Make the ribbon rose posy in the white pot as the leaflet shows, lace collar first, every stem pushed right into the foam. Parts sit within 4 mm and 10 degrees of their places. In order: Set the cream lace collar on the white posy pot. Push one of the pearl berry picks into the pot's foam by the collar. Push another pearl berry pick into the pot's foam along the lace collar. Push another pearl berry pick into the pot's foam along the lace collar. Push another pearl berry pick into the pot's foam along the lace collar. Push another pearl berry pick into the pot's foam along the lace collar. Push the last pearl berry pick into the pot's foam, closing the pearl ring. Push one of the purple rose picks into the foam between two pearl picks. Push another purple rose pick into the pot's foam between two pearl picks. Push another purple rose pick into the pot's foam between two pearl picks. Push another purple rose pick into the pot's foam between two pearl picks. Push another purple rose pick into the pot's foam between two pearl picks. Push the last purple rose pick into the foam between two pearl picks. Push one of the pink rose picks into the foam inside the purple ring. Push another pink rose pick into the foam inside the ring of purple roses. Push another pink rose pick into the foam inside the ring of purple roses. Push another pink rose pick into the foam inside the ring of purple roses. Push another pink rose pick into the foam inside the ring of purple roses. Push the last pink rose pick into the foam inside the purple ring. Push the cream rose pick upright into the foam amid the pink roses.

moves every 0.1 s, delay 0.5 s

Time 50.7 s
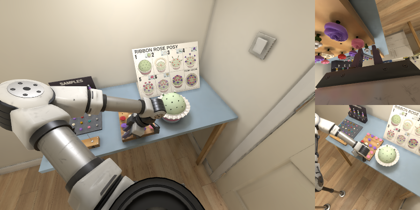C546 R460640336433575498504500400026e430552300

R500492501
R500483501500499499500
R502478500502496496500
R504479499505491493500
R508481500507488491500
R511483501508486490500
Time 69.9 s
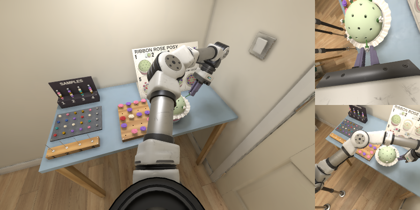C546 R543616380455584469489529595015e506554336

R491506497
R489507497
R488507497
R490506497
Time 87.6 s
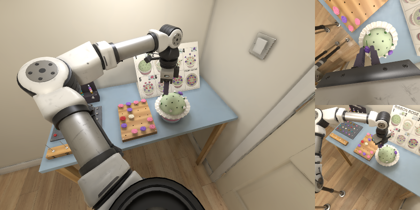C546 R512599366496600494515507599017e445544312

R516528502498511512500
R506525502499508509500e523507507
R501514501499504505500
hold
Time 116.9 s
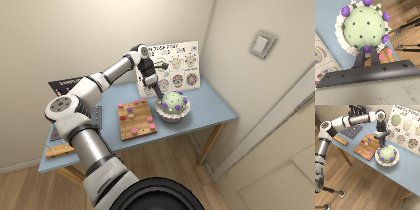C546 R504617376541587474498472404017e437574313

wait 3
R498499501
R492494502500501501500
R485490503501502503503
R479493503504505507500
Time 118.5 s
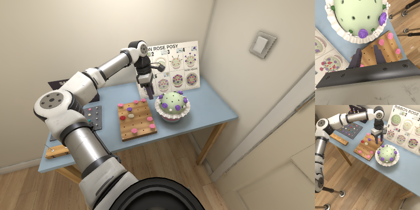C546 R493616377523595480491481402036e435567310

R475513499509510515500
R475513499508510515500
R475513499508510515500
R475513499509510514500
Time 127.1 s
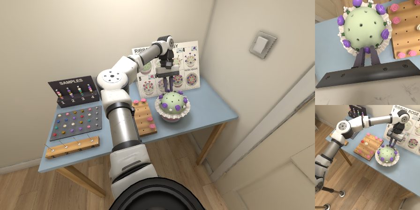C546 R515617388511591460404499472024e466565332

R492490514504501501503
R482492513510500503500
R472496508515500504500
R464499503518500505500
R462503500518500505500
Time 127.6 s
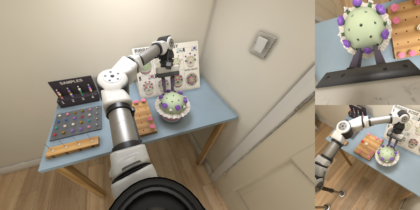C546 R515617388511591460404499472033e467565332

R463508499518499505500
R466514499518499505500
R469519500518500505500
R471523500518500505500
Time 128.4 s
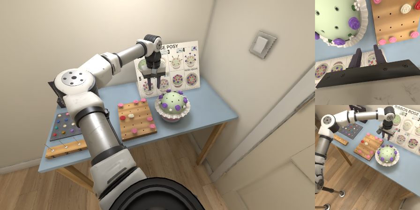C546 R494617392500600496404499471036e446557318

R492512500507500501500
R496505500
hold
R500500500
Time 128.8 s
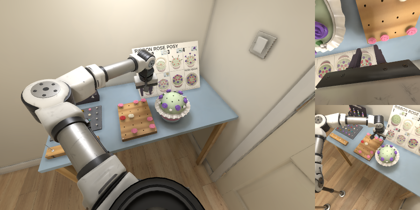C546 R483627393493597522404500471036e434558308

hold
hold
R501507500
R501514500
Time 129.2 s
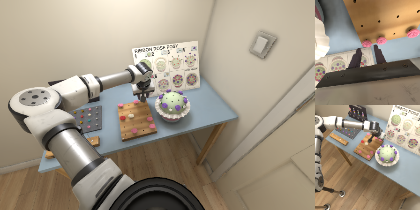C546 R479633393490594533404501471036e430560304

R501517499
R500513499
R500508500
R500503500
hold
R500500500500500501497
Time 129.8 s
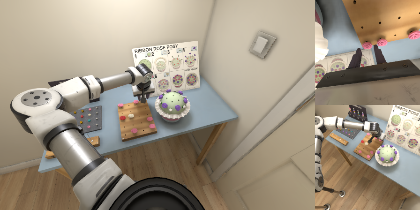C546 R479636393490594533404500471036e431562304

hold
R500500500
hold
hold
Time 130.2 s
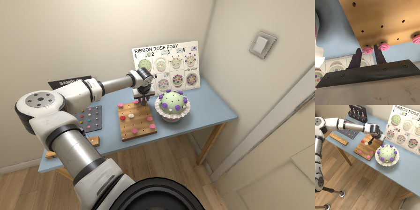C546 R479639393491594533404501471036e431563305

R500500500500500500497
hold
R500500500500500500497
hold
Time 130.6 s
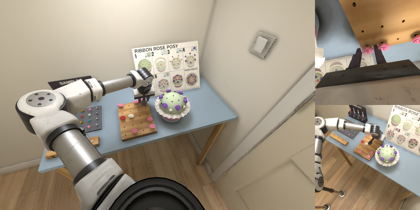C546 R479639393490594533404500471036e431563305

R500500500500500500497
hold
hold
R500500500500500500497
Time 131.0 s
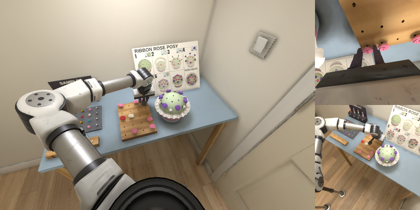C546 R479639393490594533404500471030e431563305

hold
hold
R500500500500500500497
hold
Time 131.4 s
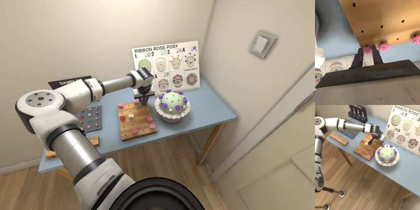C546 R479639393490594533404500471026e431563305

hold
R500500500500500500497
hold
R500495500
R500487500500500500497
R504475500498502500500
R511465499494505499500
R519457497490509499497
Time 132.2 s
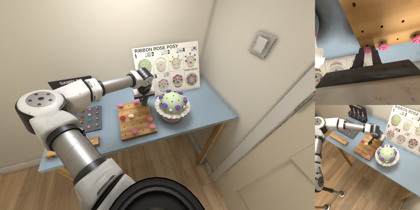C546 R479639393490594533404500471021e431563305

R525453496488512500500
R531452496486513500500
R534454497486513500500
R539460497486514499497
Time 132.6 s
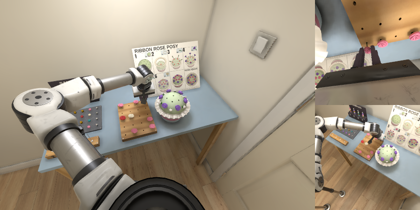C546 R479634393490594532404499472019e431560304

R544467496486514499500
R549479496485514500500
R553490496486513500500
R549500495488512500500
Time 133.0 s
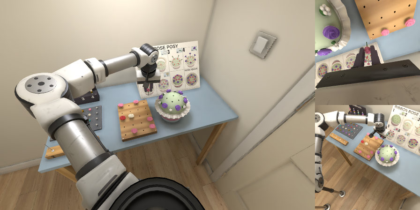C546 R489616391494598518401497487018e438552309

R539506493490510500500
R524508493492507500500
R511506496
R502503499499501500500
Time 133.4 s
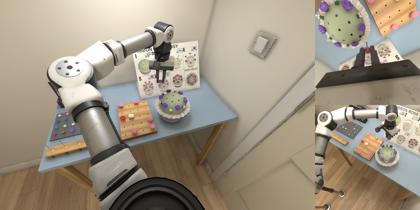C546 R506602390497600499400497507017e452549320

hold
hold
hold
R499503497
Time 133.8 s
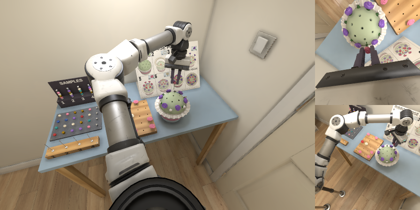C546 R522604387496599484402499522017e466552328

R498507495501501501500
R498509494
R499510495
R499510494
R498511493
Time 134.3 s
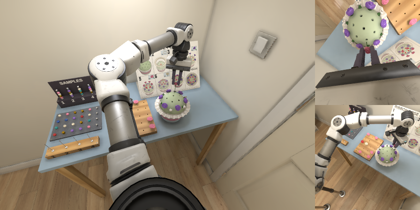C546 R523604387496598483403500523017e467552329

R498511493
R499510494
R499507497
hold
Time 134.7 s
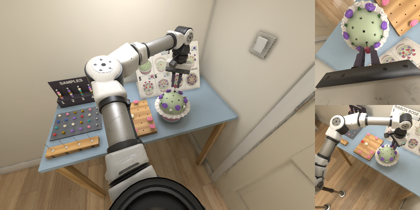C546 R522607385495599484403498523017e464553328

hold
R500500500
hold
hold
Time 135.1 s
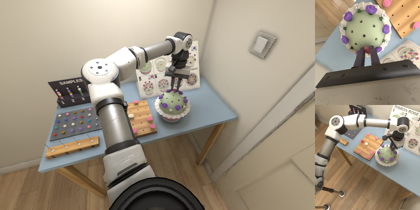C546 R522612382495599484403499523017e462555327

hold
R500500500500500500516
hold
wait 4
R500496502
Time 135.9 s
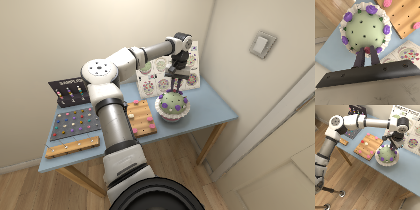C546 R522612382495599484403499523017e462555327

R501487505
R501473508502500500503
R499458506505500499500
R494448501507500498500
R486446493509500497500
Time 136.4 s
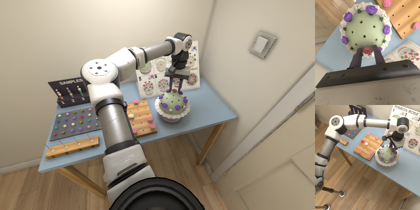C546 R522612382495599484403499523033e462555327

R477454485510500497500
R467468475509499498500
R461484467508500498500e450499462
R459500464508500498500e446514460
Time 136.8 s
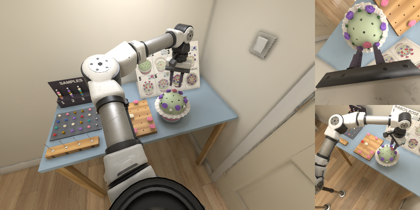C546 R522602384495599487403498523033e463551326

R461515465508500497500
R466529470507500497500
R473539476507500498500
R480546483507500498500
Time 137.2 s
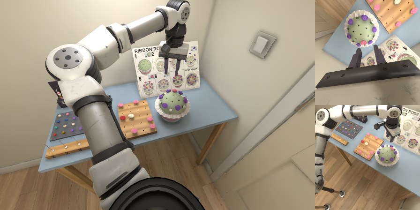C546 R513584379499600500403499523036e452541316

R486549487507500498500
R490551491507500498500e481521476
R493551494507500498500e486518480
R495550496506500498500e488523485
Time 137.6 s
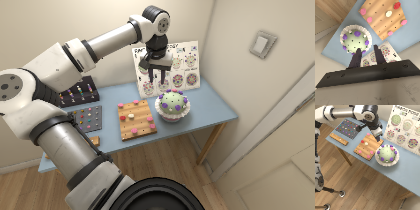C546 R498588365502599512403499523036e431547299

R497549498506500498500
R498546499506500498500
R499538499505500499500
R500522500
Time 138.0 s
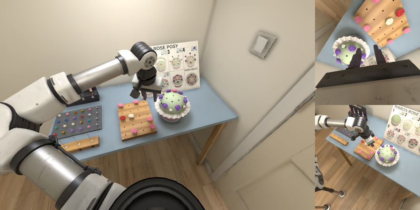C546 R492605360504598521403499522036e421558287

R500508500
hold
R500500500
hold
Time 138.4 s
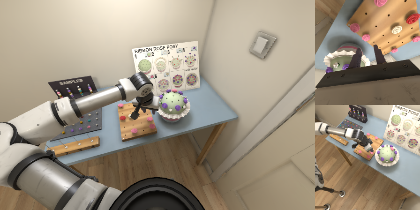C546 R490628359507595531403500522036e417568282

hold
R500507500
R500514500
R500517500
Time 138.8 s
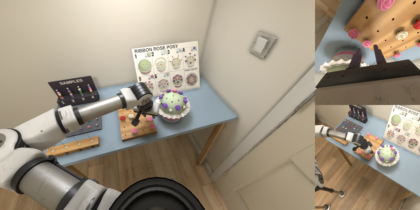C546 R490633359508594533403500522036e416572282

R500513500
R500508499
hold
hold
R500500500500500500497
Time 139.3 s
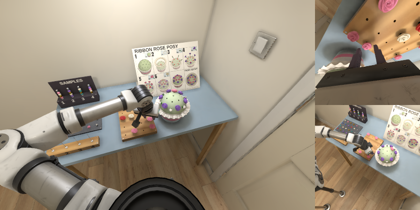C546 R490637359507594533403500522036e416573282

hold
hold
R500500500500500500497
hold
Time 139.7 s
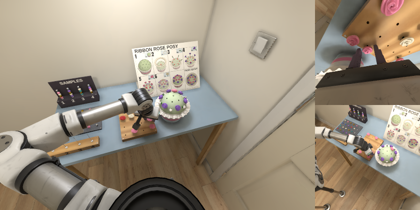C546 R490640358508594533403500522036e416575282

R500500500500500500497
hold
R500500500500500500497
hold
hold
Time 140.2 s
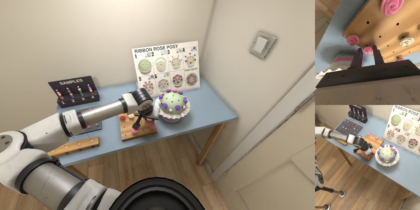C546 R490640358508594533403500522030e416575282

R500500500500500500497
hold
hold
R500500500500500500497
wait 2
R500500500500500500497
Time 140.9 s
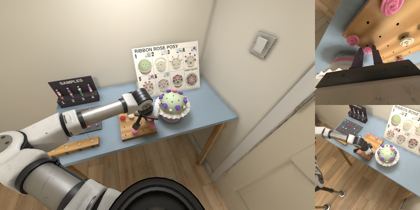C546 R490640358508594533403500522025e416575282

hold
R500495500
R500486500500500500497
R501474501500500502500
R504463503499500505500
R510455505498500507497
R515450507497500509500
R520449509496500511500e527462534
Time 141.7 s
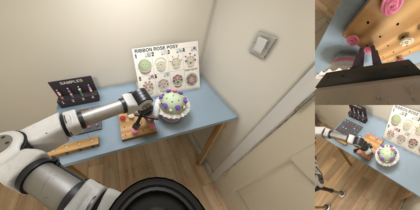C546 R490640358508594533403500522021e416575282

R526452511496500512500e534462538
R533459514496500511497
R540466517497500511500e547477546
R545475520497500511500e552491550
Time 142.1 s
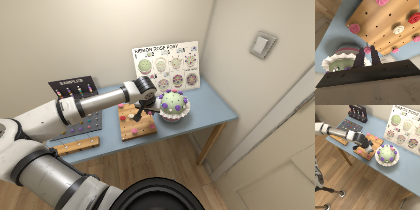C546 R491626359502595532403495522019e419564286

R548485521497500511500e556494547
R548493521497500510500
R547499520498500510500
R539506517498500510500
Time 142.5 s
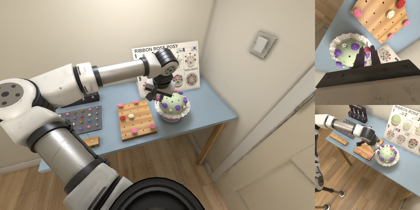C546 R501606364488596527405481523018e432549301

R528515512498501510500
R516517507498501507500
R506512503499500504500
R501505501
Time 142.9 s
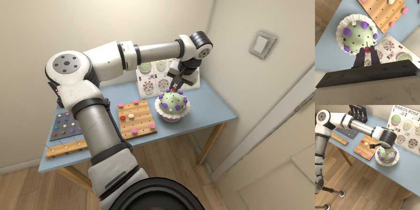C546 R518599371475594523408470524017e455545320

hold
hold
R498504499
R495507499500500499500
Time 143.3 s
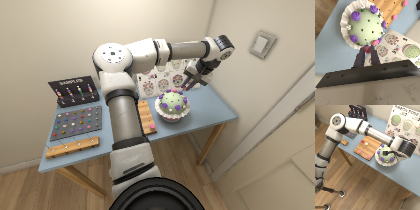C546 R533603377461590519413457526017e473546329

R494510498
R494509498
R495510498
R494511498
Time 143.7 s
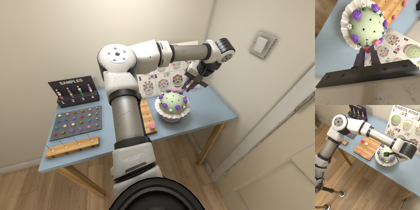C546 R533604377460590519414456526017e474546329

R493512498
R494510498
R497506499
R499502500
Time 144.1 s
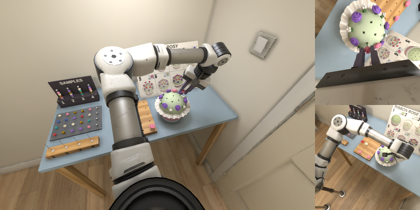C546 R531608377461590519413457526017e472548329

hold
hold
R500500500
hold
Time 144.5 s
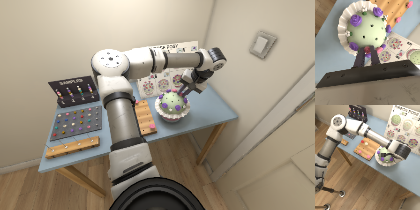C546 R529612376461590519413457526017e469549329

hold
hold
R500500500500500500516
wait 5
R502497500500500500503
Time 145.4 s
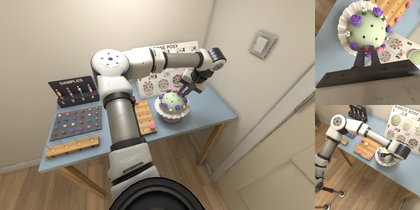C546 R528612376461590519413457526017e469549329

R505489501500499499500
R502481497502497498500
R488476487504493495500
R473476477505491492500
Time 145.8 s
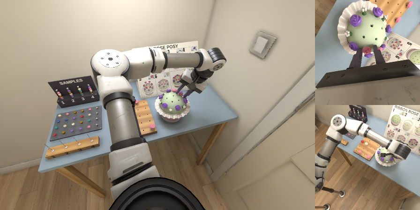C546 R528612376461590519413457526033e469549329

R463477472505490490500
R460485470505489490500
R460498470506488490500
R462511471506488490500
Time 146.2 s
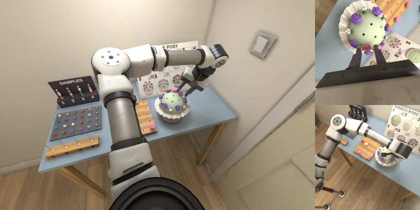C546 R530609376462590519413458525036e470547328

R466524474506488490500
R471533478505488490500
R476539482505489491500e466529473
R480540485505490491500
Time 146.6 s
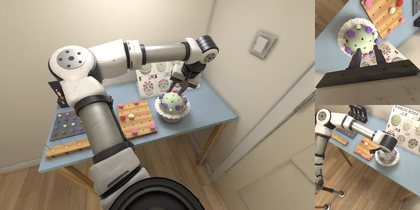C546 R517600365470593522406468509036e452543317

R483541486505491492500
R485541488504491493500
R488539489504492493500
R491532492503494494500
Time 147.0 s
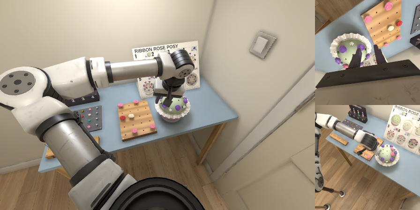C546 R503608355480594526402482490036e433548302

R494519495502497497500
hold
R500501500
hold
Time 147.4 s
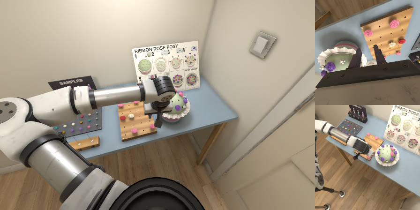C546 R496622350486594530403493478036e423560292

hold
R500507500
R499514500
R500517500
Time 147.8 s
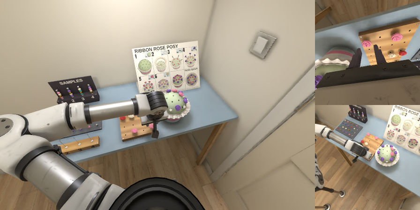C546 R493633347490594533404500471036e419566287

R500513500
R500508499
hold
R500500500
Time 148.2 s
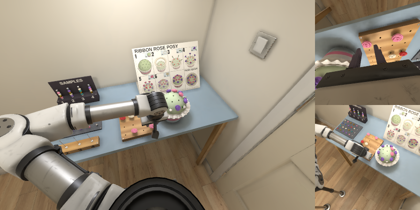C546 R493635347490594533404500471036e419566288

R500500500500500500497
R500500500
R500500500
hold
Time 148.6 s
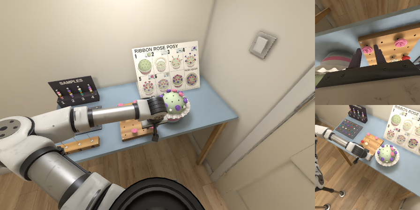C546 R493639347490594533404500471036e419569288

hold
R500500500500500500497
hold
R500500500500500500497
hold
R500500500500500500497
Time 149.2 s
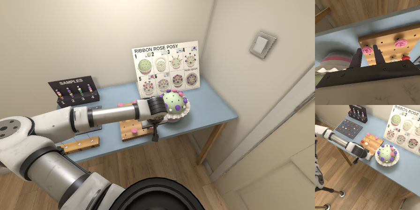C546 R493640347490594533404500471033e419569288

hold
R500500500500500500497
hold
R500500500500500500497
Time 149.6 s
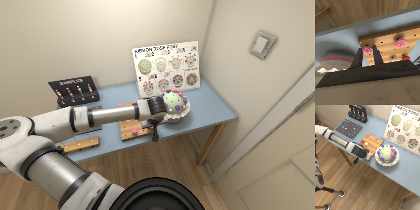C546 R493640347490594533404500471028e419569288

hold
hold
R500500500500500500497
hold
